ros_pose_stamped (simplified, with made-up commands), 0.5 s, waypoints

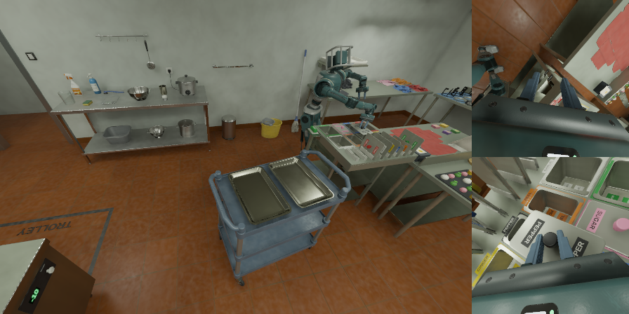R 504 -237 1000, 4 -71 -70, -100 0 -6, 27. L 367 296 1074, 36 -7 -93, 91 -18 37, 42. Base. Camera 489 -2187 1882, -46 61 -64, 79 62 3
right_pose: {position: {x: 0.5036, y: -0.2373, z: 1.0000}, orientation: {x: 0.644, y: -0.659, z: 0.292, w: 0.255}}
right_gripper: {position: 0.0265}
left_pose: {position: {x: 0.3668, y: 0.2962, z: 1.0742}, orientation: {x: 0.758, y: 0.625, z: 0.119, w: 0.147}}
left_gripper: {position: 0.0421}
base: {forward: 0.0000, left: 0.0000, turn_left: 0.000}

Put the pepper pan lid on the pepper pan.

right_pose: {position: {x: 0.5372, y: -0.1825, z: 0.9938}, orientation: {x: 0.647, y: -0.639, z: 0.298, w: 0.292}}
right_gripper: {position: 0.0000}
left_pose: {position: {x: 0.3666, y: 0.2965, z: 1.0736}, orientation: {x: 0.758, y: 0.625, z: 0.119, w: 0.147}}
base: {forward: 0.0001, left: 0.0001, turn_left: 0.000}
